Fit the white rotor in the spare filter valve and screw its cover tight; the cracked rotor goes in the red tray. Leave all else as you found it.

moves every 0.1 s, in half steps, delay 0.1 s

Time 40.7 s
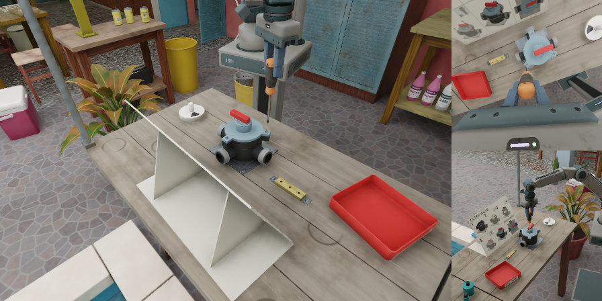C541 R527574414500600500478500598030e525507502

R498500499500626500500
R496500499500616500500
R498498501501576502500
R500498500501534502500
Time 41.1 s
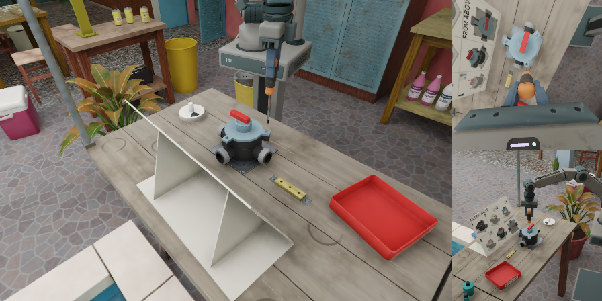C541 R527574414500600500551500586030e529507502

hold
hold
hold
hold
hold
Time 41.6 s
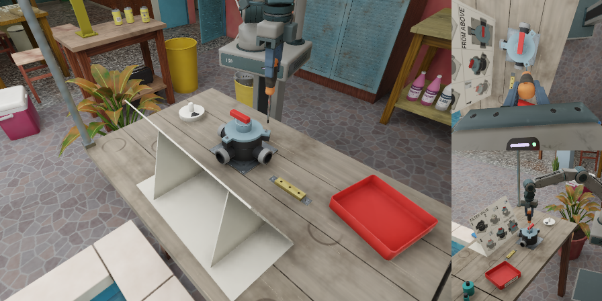C541 R527574414500600500554500584030e529507502

R499512502500534500500
R497524503500564500500
R496526501500564500500
R498520501498540501500
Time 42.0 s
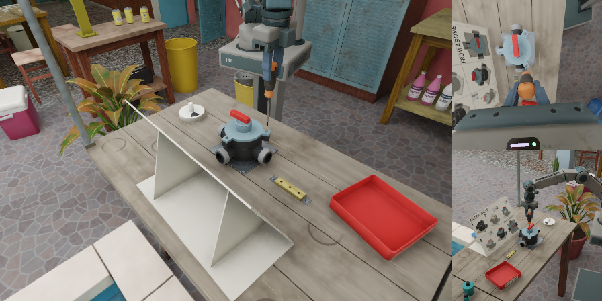C541 R527578414500600501578500563030e530507501

R498518501498506501500
R502514501500474500500
R502510499500446500500
R502504499500424500500
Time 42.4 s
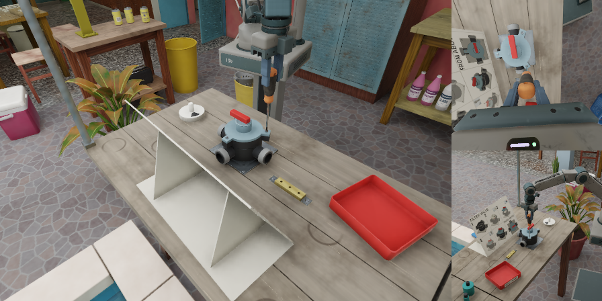C541 R527581414500600500574500567030e531507501

R501500502499402498500
R501500502499384498500e467498501
R500500500499376498500
R500500500501372498500
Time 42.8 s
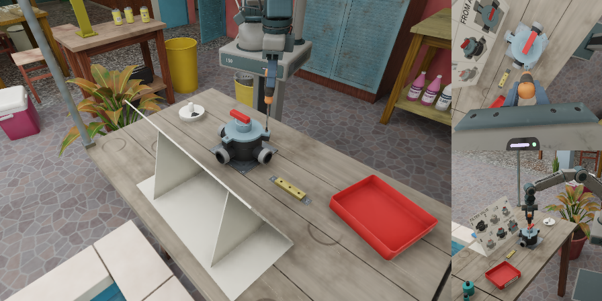C541 R527581415499600500500500600030e525507502

R500500500501372498500
R501500502499372498500
R501500502499374498500
R501500502499374498500
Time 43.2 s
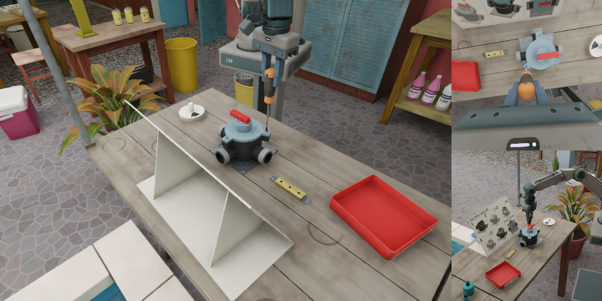C541 R527581415500600500429500571030e521508501

R500500500499374498500
R500500500499372498500
R500500500499372498500
R500500500499372498500
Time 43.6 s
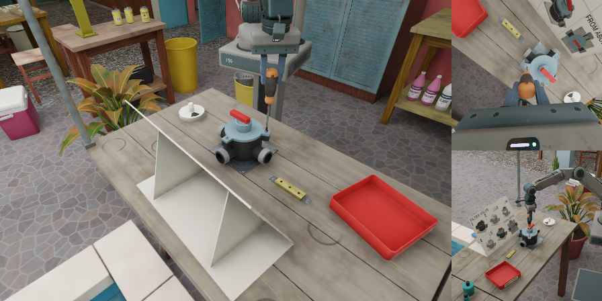C541 R527581415499600500402499478030e515509501

R500498500499374498500
R500498500499374498500e466514497
R500498500499372498500
R499498498501372498500
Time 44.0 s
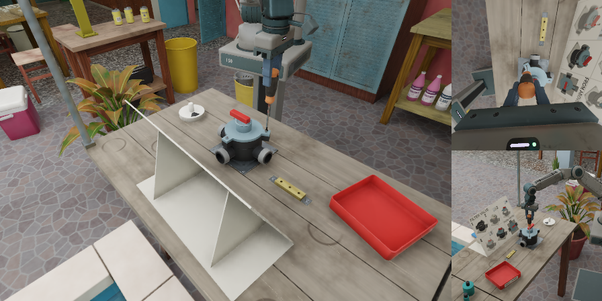C541 R526581415499600500456500410030e509512501

R499498498501372498500
R500498500499374498500
R500498500499374496500
R500498500499376496500
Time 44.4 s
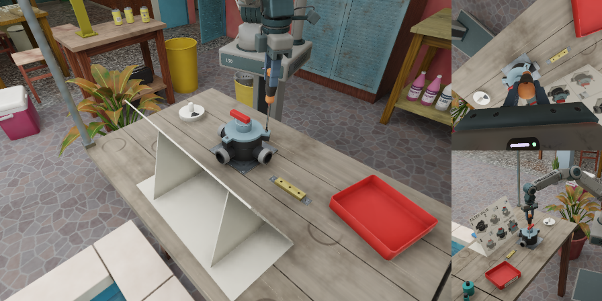C541 R526581415499600500532500405030e506514500

R501498498499390498500
R502496499499410498500
R502484499499442498500
R499470498499472498500
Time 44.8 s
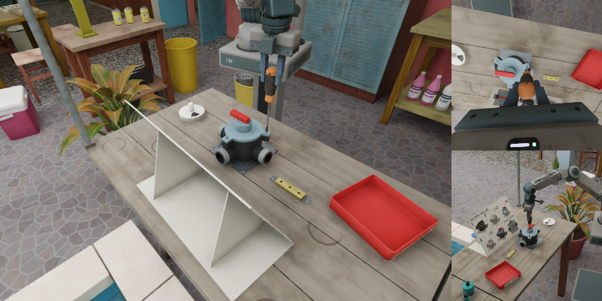C541 R526580415500600500588500453030e502517499

R500464500500512500500
R501468502500540500500
R501480502500536500500
hold
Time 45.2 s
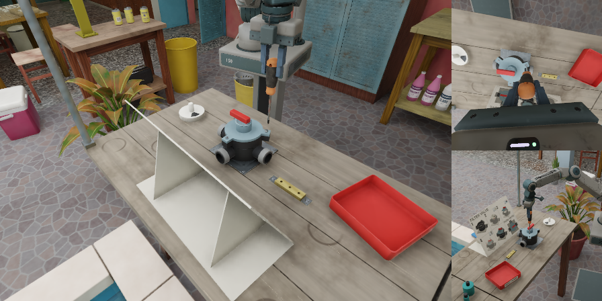C541 R526574415500600500580500440030e504515500

R498498501500504500500
hold
hold
R500498500500550500500e502498499
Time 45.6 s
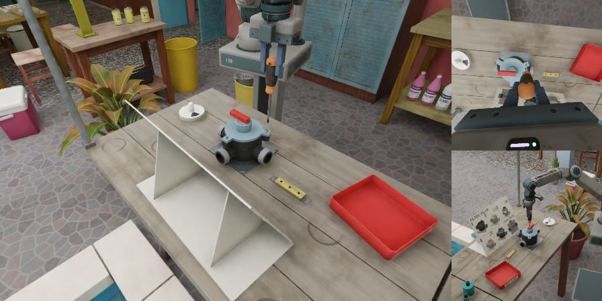C541 R526574415500600500579500438030e504515500

R501498502500598500500
R501498502500624500500
R499498504501626502500
R501500502501628502500
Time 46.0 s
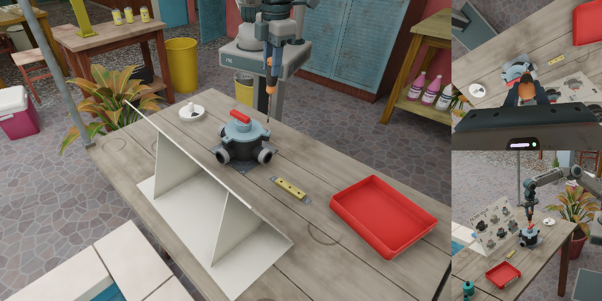C541 R526574415500600500513500401030e507512501

R501500502500626500500
R501498502500626500500
R501498502500628500500
R502500501500628500500e519492501
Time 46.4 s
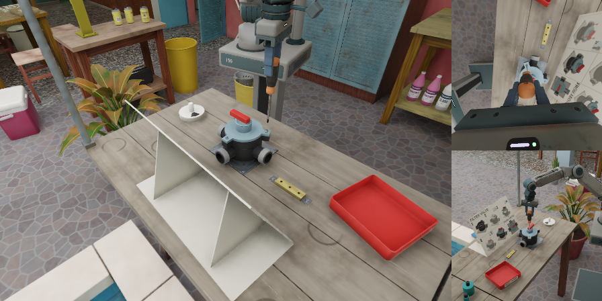C541 R526574415500600500431500428030e512509502

R502500501500626500500
R501498502500626500500
R500498500500628500500
R502498499500628500500
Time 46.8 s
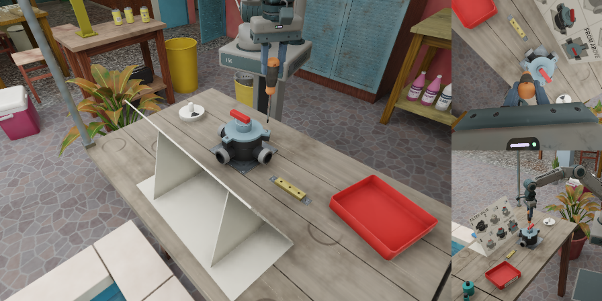C541 R527574415500600500400500509030e516507502

R500498500500628500500
R500498500500626500500
R499498498500626500500
R499500498500626500500
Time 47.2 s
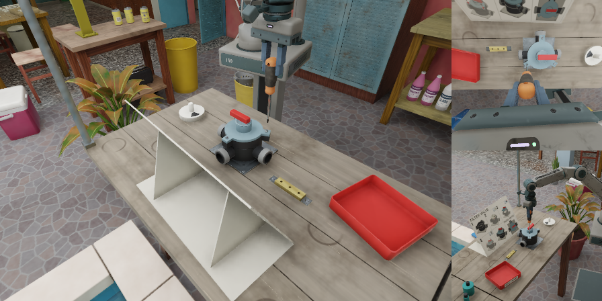C541 R527574415500600500444500583030e522507502

R499500498501628502500
R498498501501626502500
R499498498500616500500e515500500
R498498501500576500500
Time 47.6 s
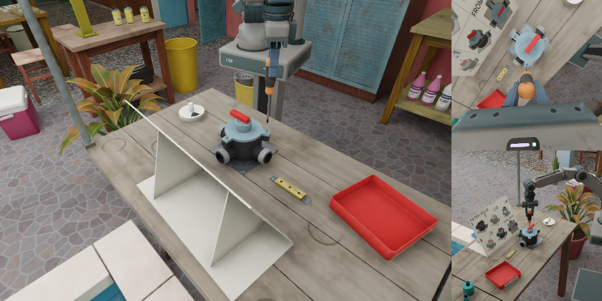C541 R527574414500600500527500596030e526506502

R498498501500534500500
hold
hold
hold
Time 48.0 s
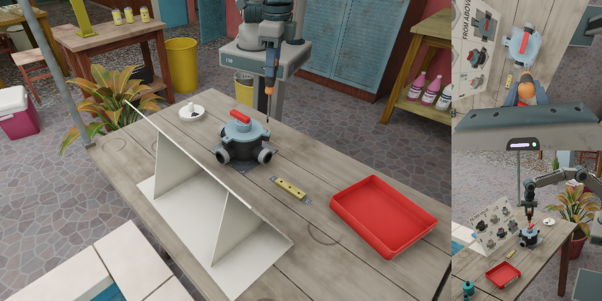C541 R527574414500600500542500591030e527506502

R500512500500532500500
R499524498500562500500
R499528498500562500500
R498522501501540502500
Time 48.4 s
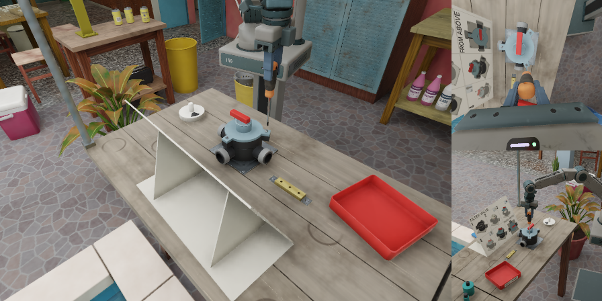C541 R527577414500600500564500577030e528507502

R501518502500506500500
R501514502500474500500
R500508500500442500500
R501506502500418500500
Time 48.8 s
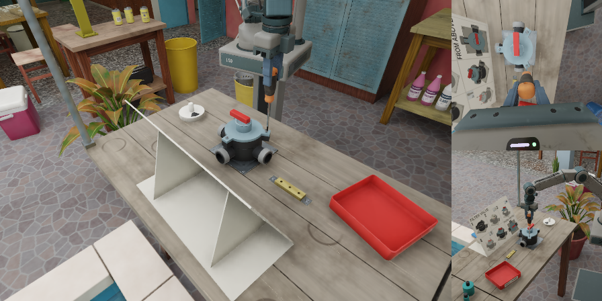C541 R527580414500600500558500582030e528507501

R500506500500396500500
R498506501500382500500
R498506501500374500500
R498506501499370498500
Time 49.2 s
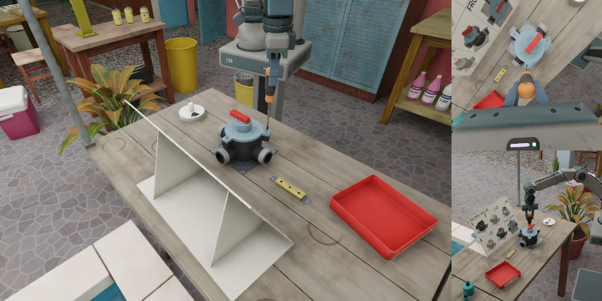C541 R527580415500600501483499599030e524508501

R498506501498370499500
R498506499498370499500e465504501
R499506498498372499500
R500502500499372498500
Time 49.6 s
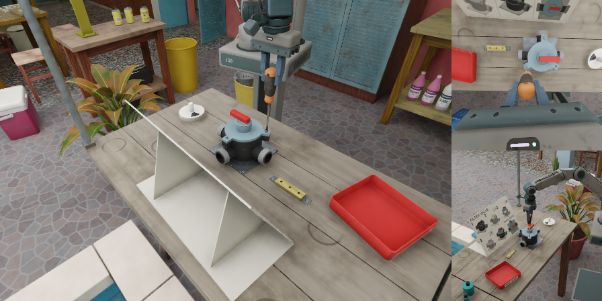C541 R527581415500600500412499548030e518509501

R500500500499372498500
R500500500499370498500
R500500500499372498500
R500500500499372498500
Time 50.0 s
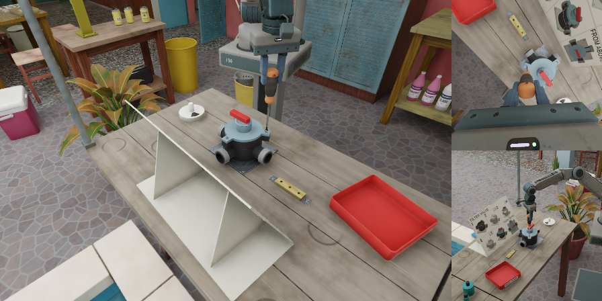C541 R527581415499600501404500471030e514510501

R499498498499374498500
R499498498499374498500e468514496
R499498498499372498500
R500498500499372498500
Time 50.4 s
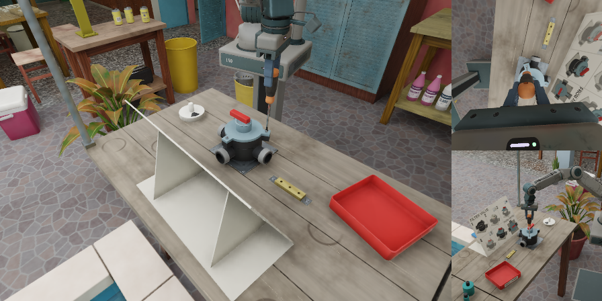C541 R526581415499600501473501404030e507513500

R499498498498374499500
R499498498498374499500
R499498498499374498500
R501498498499374498500
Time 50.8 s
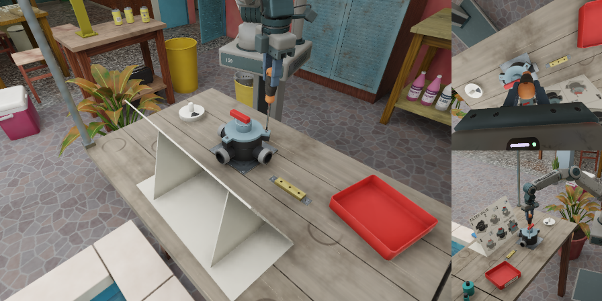C541 R526581415499600501558501418030e503516499

R501498498498386499500e478518494
R502496499498404499500
R499484498498436499500
R499470498
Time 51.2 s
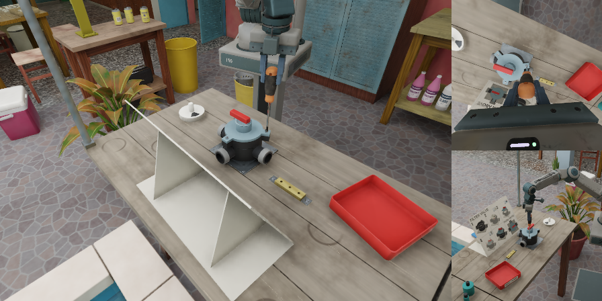C541 R526580414500600500596500472030e500519498

R498464501500514500500
R501468502502540499500
R500480500500536500500
R500492500500516500500
